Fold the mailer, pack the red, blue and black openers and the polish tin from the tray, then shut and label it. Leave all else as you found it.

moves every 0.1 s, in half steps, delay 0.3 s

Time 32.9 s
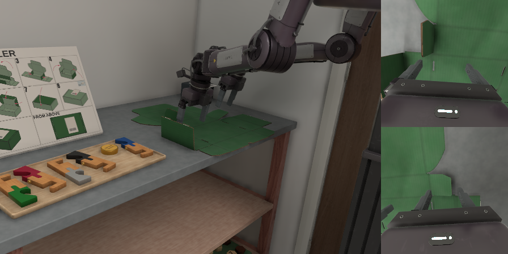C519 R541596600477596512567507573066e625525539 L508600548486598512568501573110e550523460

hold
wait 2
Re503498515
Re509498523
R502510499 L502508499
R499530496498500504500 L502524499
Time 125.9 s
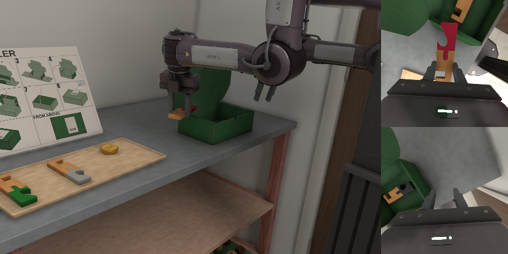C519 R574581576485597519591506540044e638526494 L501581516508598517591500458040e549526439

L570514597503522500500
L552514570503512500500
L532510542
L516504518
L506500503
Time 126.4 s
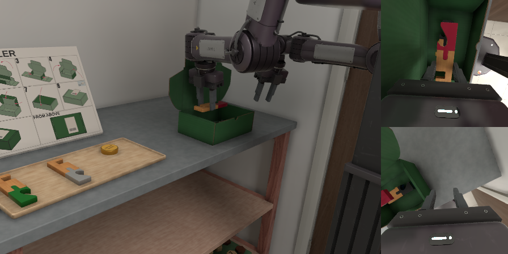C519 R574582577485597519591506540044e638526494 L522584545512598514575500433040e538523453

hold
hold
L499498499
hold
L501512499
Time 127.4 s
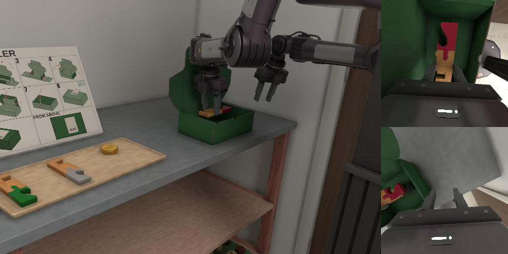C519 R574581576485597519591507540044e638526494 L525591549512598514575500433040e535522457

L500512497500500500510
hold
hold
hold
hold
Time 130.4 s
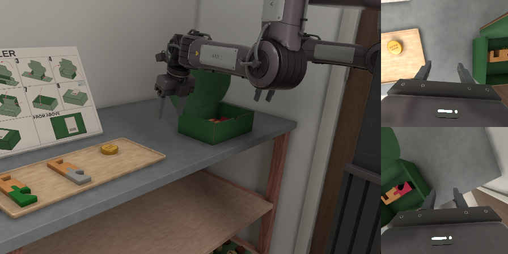C519 R574581576485597519591506540044e638526494 L483584506485597518574499568066e544526424

L406512444496470499500
L436508462497478500500
L466504478499488501500
hold
L500498497
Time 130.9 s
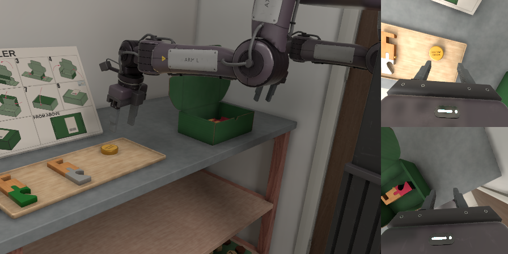C519 R574581576485597519591506540044e638526494 L454589490483598510548500588066e536526431

L503498500500500500500
hold
L500514500
L500542500
L499558501
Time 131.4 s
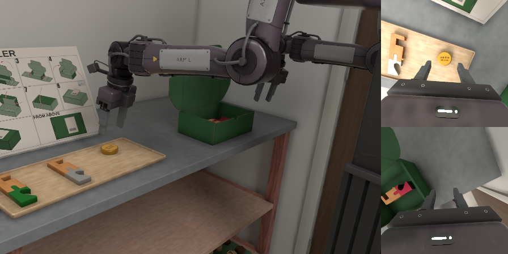C519 R574581576485597519591506540044e638526494 L451589488483598509545500589066e535526432

L499558501
L499548499
L501532499
L503516500
hold
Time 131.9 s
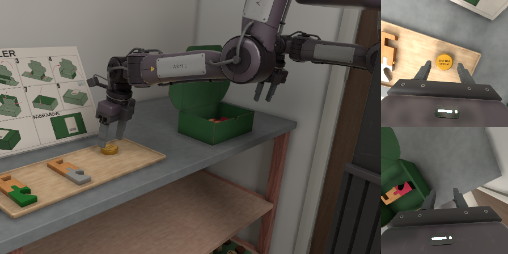C519 R574581576485597519591506540044e638526494 L450600488483598509545500589066e532526432

hold
L501498499500500500460
L501498499500500500460
L501498499500500500460
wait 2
L501498499500500500460
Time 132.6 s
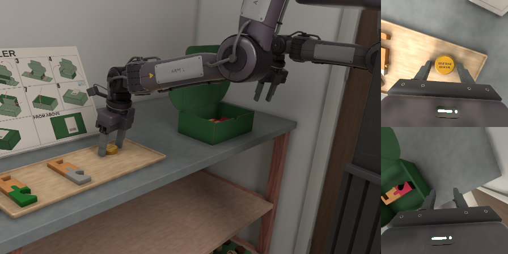C519 R574581576485597519591506540044e638526494 L450605488483598509545500589066e530525433

L501498499500500500490
L501498499500500500490
L503498500500500500490
hold
hold
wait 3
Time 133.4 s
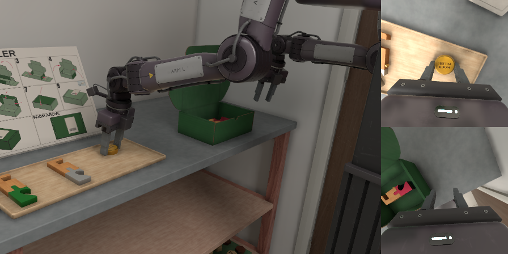C519 R574581576485597519591506540044e638526494 L450605488483598508545500589048e530525433

hold
L503476500
L507456501
L530446507500504500500
L558444515500508500500
L588448525500514500500
L612458531500518500500
L625462536500520500500
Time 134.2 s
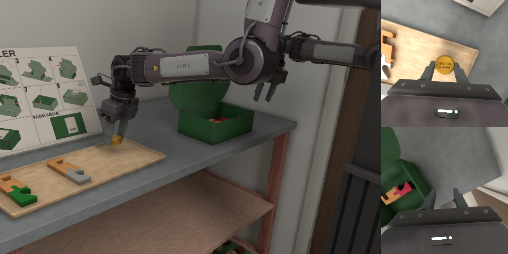C519 R574581576485597519591506540044e638526494 L455596489483598509547500588048e534526431

L626464537500520500500
L623468540500518500500
L621472548500516500500
L612480563501512499500
L603488578
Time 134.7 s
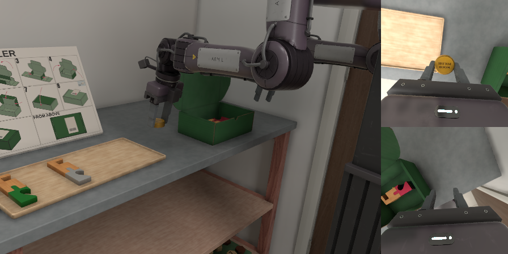C519 R574581576485597519591506540044e638526494 L486585499484598512561500579048e546525419

L597496592500504500500
L593502597
L587508594
L579512585
L557514562
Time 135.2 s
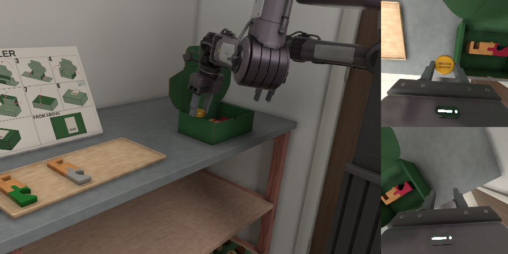C519 R574581576485597519591506540044e638526494 L517582522485598512567501574048e534526425

L537510536501500499500
L517506517
hold
hold
hold
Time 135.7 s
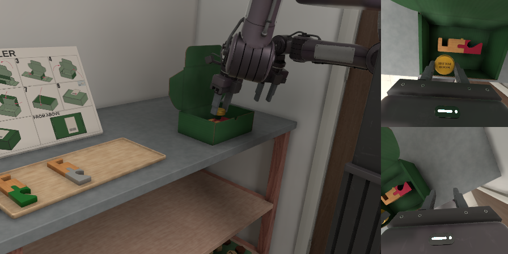C519 R574582577485597519591507540044e638526494 L531585537486598513567500574048e534525439

L500498497
hold
hold
L500498494
hold
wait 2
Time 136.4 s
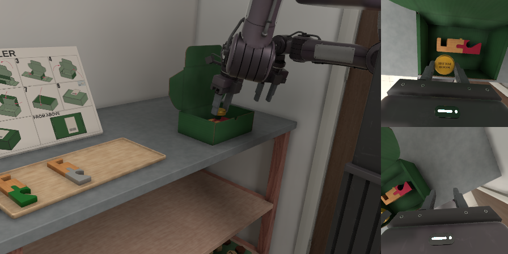C519 R574582576485597519591506540044e638526494 L531585537486598513567500574048e534525440

L501524499
L503548500500498500500
L503562500
L503568500
L501560499
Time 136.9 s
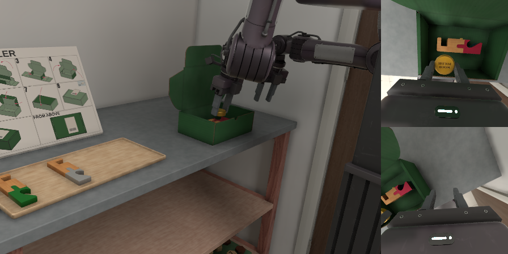C519 R574581576485597519591506540044e638526494 L531587537486598513567500574048e534525440

L500544497
L500528497
L500514497500500500510
L500504497
hold
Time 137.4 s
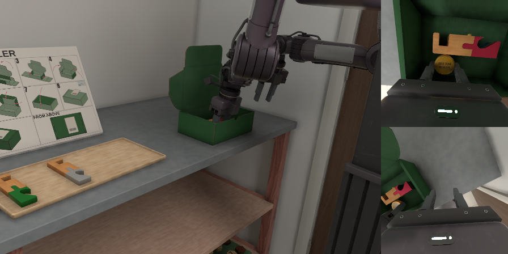C519 R574581577485597519591507540044e638526494 L532604537486598512566500575048e537525443

hold
hold
hold
hold
hold
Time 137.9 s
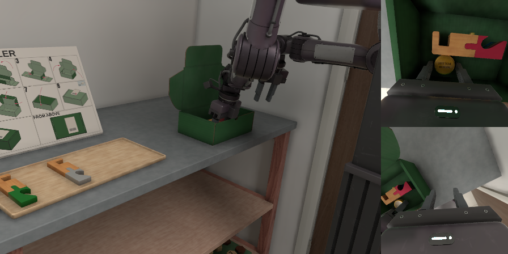C519 R574582576485597519591506540044e638526494 L532606537486598512566500575058e538525444

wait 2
L501496499
L501476499
L500452497
L500424497501502501500
L499410499501506501500
L499440499
L499480499e504500504
Le514500508
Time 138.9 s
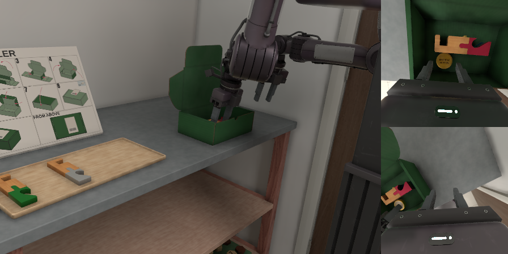C519 R574581576485597519591507540044e638526494 L532591537485598514568500574058e535526440

L501498499499500501507e517500508
L500468497500512506500
L499426499502530510500
L493406499503546514500
L492408500503558517500
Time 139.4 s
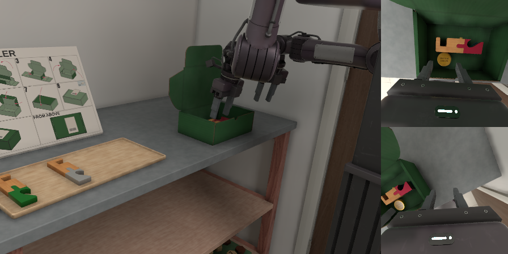C519 R574582577485597519591507540044e638526494 L532587537485598513569501572058e537526441

L492414500503564520500
L492414503504566521500
L492416503503564520500
L490418504503562520500
L482422507502562521500
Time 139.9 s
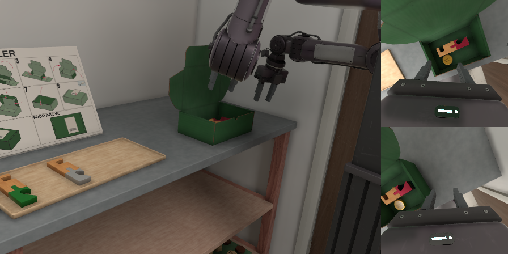C519 R574581576485597519591506540044e638526494 L530563538480595525595512530065e526524437

L472426512500562523500
L466430514500564523500
L462434516502564524500
L461438517502560524500
L462440516500556523500
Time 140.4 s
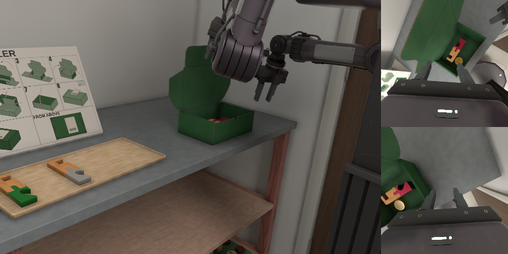C519 R574581576485597519591506540044e638526494 L523540541482590540588533466065e530525435

L472454512499544518500
L482470507502530513500
L490484502501516507500e507498513
L497492497
hold
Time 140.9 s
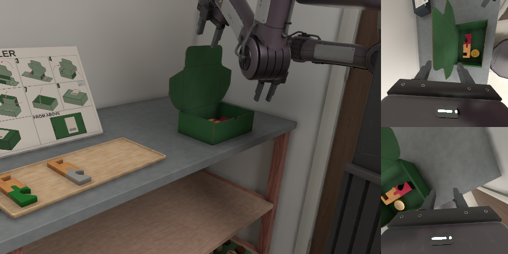C519 R574582576485597519591506540044e638526494 L515527545486587548559546434065e542525444

hold
hold
B501494507
B504482523
B508469540
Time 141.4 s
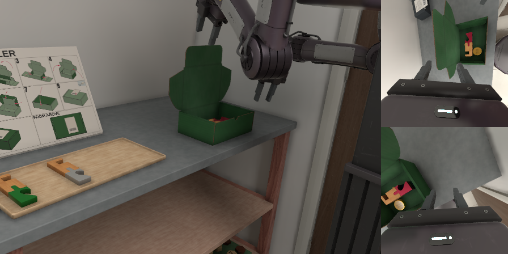C519 R574581576485597519591506540044e638526494 L514526545487586549555547431065e544525445

B510462549
B509462548
B507471536
B504486518
hold
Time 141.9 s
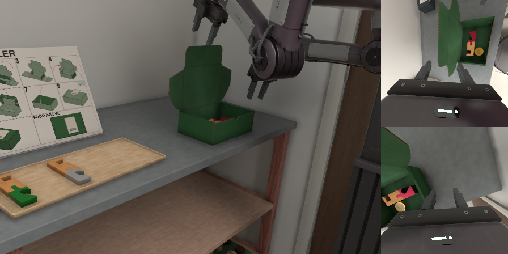C519 R567582584483597517586506551044e640526508 L512526546481586547563547439065e551525449

hold
hold
hold
L507500510
hold
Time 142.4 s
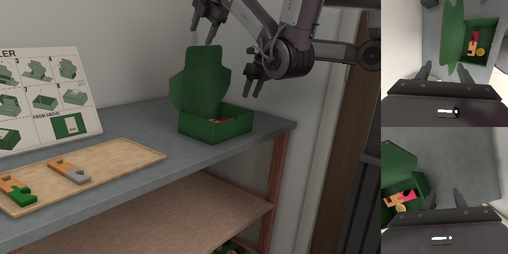C519 R564581585482597516583506555044e642526517 L510525544479586546566548442065e557525452

hold
hold
hold
L493524507
L489552525
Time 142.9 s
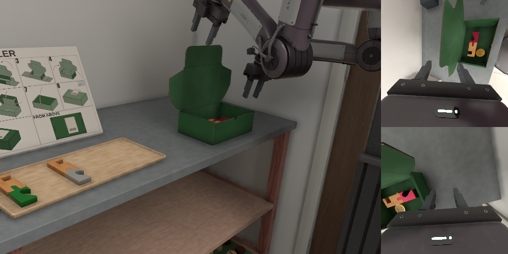C519 R565582587482597516583507555044e641526517 L511526546478586546566547442065e557525452

L484570536501500502500
L481574538504500502460
L485566530509502506460
L492550520518504512460
L501528504530506521460
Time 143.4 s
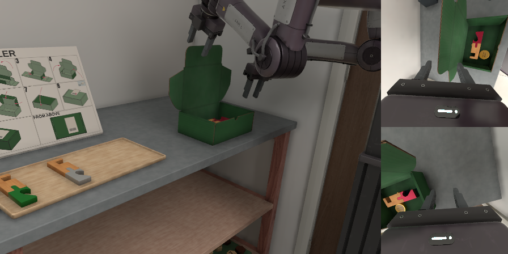C519 R564582587482597516583506555044e641526517 L507540553478586546566548442065e551525450

L510510490539510526466e454490395
L514508485543512528500e461482395
L511510487543510533493e470480413
L507508493543508536505
L507512493540508538500
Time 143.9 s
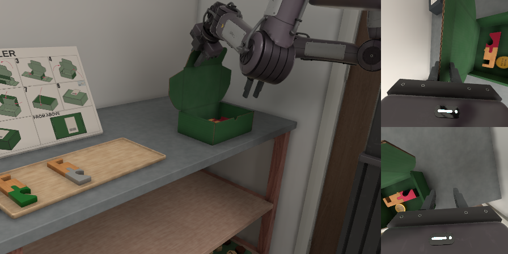C519 R565581586482597516583507555044e641526517 L508547555468564569550574455013e540523428

L505514494539506541500
L504516495539506541500
L500516497539504541500
L500514500536502540500
L498510501529500533500
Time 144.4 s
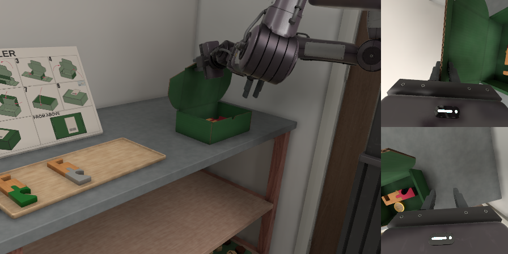C519 R564581587482597516583506555044e641526517 L509550554458525587520596482019e538521418

L498508501521500522500
L500506500511500512500
L502502499501500502522
L502494496488498487500
L504488492476498470540
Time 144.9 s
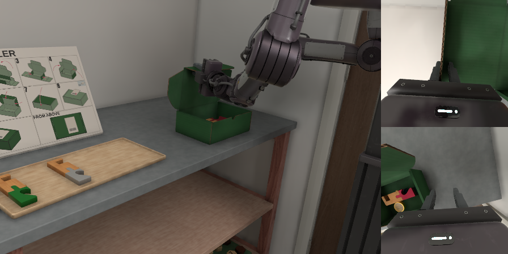C519 R564581587482597516583506555044e641526517 L509553554458490590492599507019e542523424

L506482491465498458540
L506480488457496454540
L508476484457496454540
L513472473460494458536
L521458450468494469500
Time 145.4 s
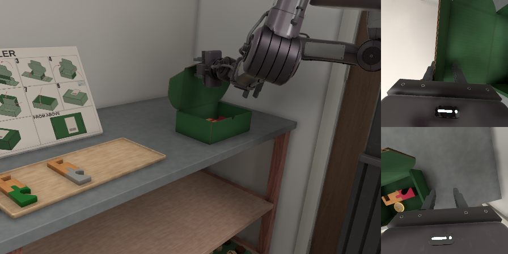C519 R564581587482597516583506555044e641526517 L510550552458524587520597483054e539521417

R503498500501498502540 L529452427479492478500
R506496508507492503540 L524464416493484476500
R510492515515484504540 L514484416503472470500
R514492522523474508540 L502506420512462465500
R515492531527468510538 L489522427516454461500
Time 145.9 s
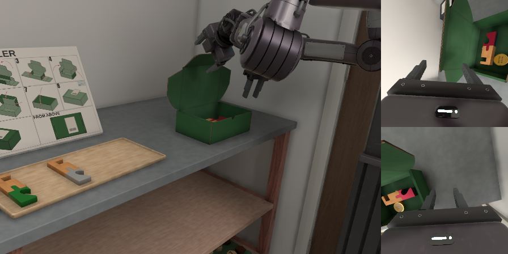C519 R564581587481597516582507557044e641526517 L514540540464555575546581463090e538518410

R516490536527468510500 L478532432520450459500
R511488536527470513500 L468536442521450458500
R498484541526474519500 L444544464524454461500
R484480546525480524500 L420554488526458464500
R465474554521488532500 L403562506529460465500
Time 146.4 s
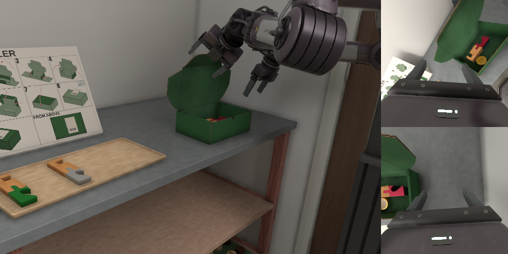C519 R568579596465588532563496578090e652524517 L511545518456560567583556504090e551511393

R450470561517494537500 L393564515529460465500
R442470559516496536500 L392562518530460466500
R440474553513496532500 L398558522528462467500
R438480544509498523500 L408548536523470474500
R440488533505500511500 L422532549517478483500
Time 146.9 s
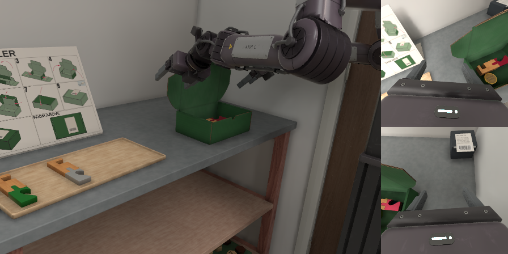C519 R557572611438567542554498584090e650525522 L484562520450558564585520548090e553518405

R452494522 L447516550510488490500
R471498511 L470502541
R490498503 L489496523
hold
R502496496
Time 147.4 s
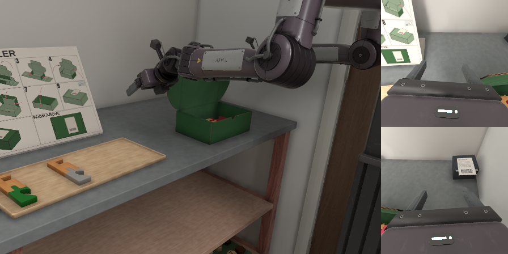C519 R543570620431558544554500584090e640526529 L465570532448557563577499564090e547524424

hold
hold
hold
R500500500 L501500502
hold
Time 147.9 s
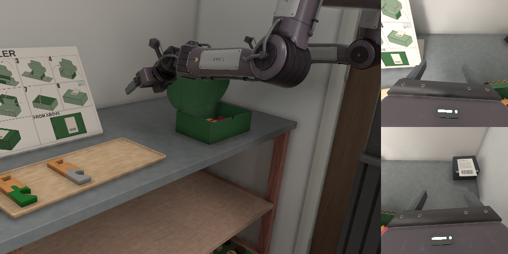C519 R543569620431558544554500584090e640526529 L465570532448557563577500564090e547524425

hold
L502498499
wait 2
R492500489 L504498512500502500500
R485498476501502502500 L511498522
R493498473 L518498514500502500500
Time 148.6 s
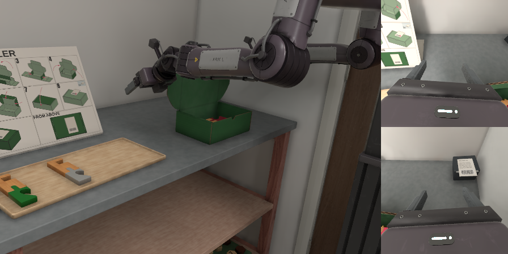C519 R543570620431558544554500584090e640526530 L465570533448557563577500564090e546524425

R506498474500502500500 L523498498
R511498467 L532498489
R514498461 L539498486
R513500453 L547498491
R510500449 L553500494
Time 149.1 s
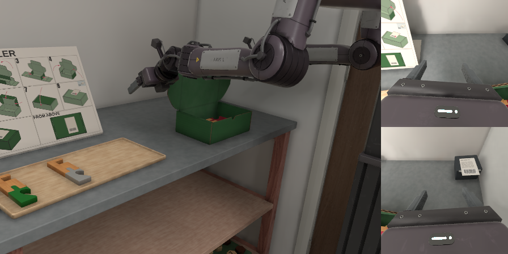C519 R542570616432557545555499583089e641526526 L467570535449557564578500563089e547525426

R505500449 L553500499
R499500451 L550500504
R492500451 L547500513
R486500453 L544500517
R486498463 L536496519
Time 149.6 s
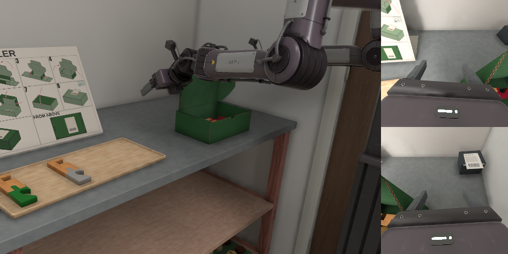C519 R545570605432557545555500584090e646525517 L479570533449557564578500562090e554524421

R488496477 L525494514
R491496484 L514494510
hold
L509496506
hold
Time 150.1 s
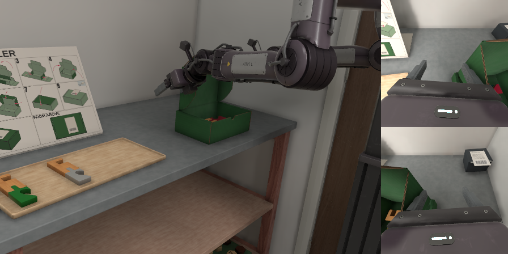C519 R542570595432558546556499583089e647524511 L488570536448558563578500563089e558525422

R497498490 L510498503
R501504484 L514504500
R508510480 L520510493
R513514473500498503500 L527514486503504500500
R517518468500496503500 L530518483502506503500
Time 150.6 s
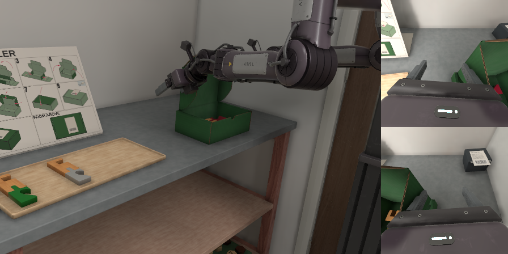C519 R543570595433557547556499583089e647524510 L489570536448557563577500563089e559525422

R515520470501490502500 L530522483501510502500
R512522472502484499500 L529522486497514500500
R508522477497480492500e515498514 L524522493492520496500
R502520482493478487500 L517520500488524494500
R494518485493476487500 L513518505487524492500
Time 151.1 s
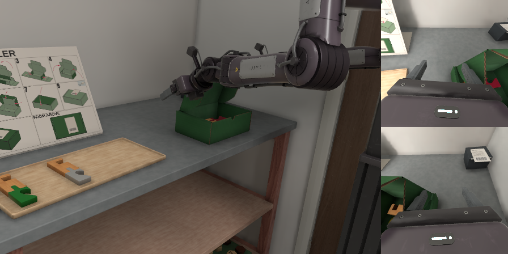C519 R548572590429554545554500584089e651523507 L493573532449554567579499561089e561523417

R492518489494474485500 L510518507485524493500
R490518490494476485500 L509518509485524493500
R489516491494478485500 L509516509484522494500
R489516491494478482500 L509516509484522494500
R489514491496478481500 L507516510483520493500
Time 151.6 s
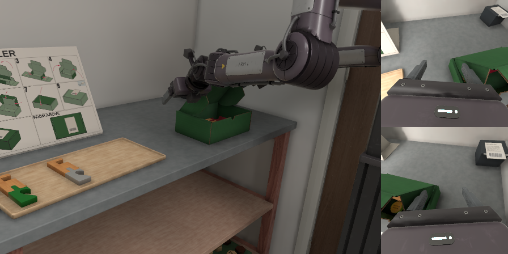C519 R549576588428563529537499593089e655523515 L496576531465562570590500544089e554522413

R489516488494480482500 L507516510481518494500
R492516489494482482500 L511516509481518494500
R493516487496484481500 L515518507481518494500
R493520487496486478500 L513520505479516495500
R493524487498488480500 L513526505479512495500
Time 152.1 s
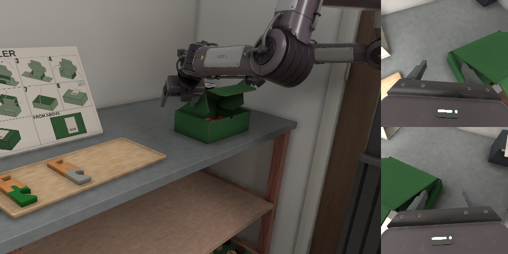C519 R548579588434574513519500598089e652524527 L496580532481574564596500528089e545522417

R496528488497492482500 L513528505482508496500
R496526488496496488500 L512526503488504497500
R496518488497498492500 L511518505493502497500
L511510505496500498500
R495504489
